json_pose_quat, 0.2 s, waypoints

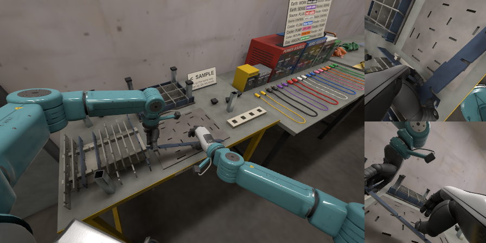R 511 124 111, 34 50 -80, 73 39 55, 22, tips 15 28 124, 21 65 125, 4 65 125. L 421 261 88, -60 -23 -77, -54 -59 60, 20, tips 18 -23 106, 19 -71 107, 6 -45 62. Base. Head 20 44. Camera 118 28 606, 68 24 -70, 33 -94 0
{"right": {"position": [0.511, 0.124, 0.111], "rotation": [0.030, 0.451, 0.834, 0.316], "gripper": 0.022, "thumb": [0.015, 0.028, 0.124], "index": [0.021, 0.065, 0.125], "middle": [0.004, 0.065, 0.125]}, "left": {"position": [0.421, 0.261, 0.088], "rotation": [0.241, 0.859, -0.381, -0.241], "gripper": 0.020, "thumb": [0.018, -0.023, 0.106], "index": [0.019, -0.071, 0.107], "middle": [0.006, -0.045, 0.062]}, "base": [0.000, 0.000, 0.000], "head": [0.341, 0.769]}

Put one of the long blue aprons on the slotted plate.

{"right": {"index": [0.021, 0.066, 0.126]}, "left": {"position": [0.422, 0.261, 0.093], "rotation": [0.314, 0.837, -0.358, -0.270], "gripper": 0.005, "thumb": [0.020, -0.045, 0.097], "index": [0.021, -0.049, 0.097]}, "head": [0.344, 0.769]}
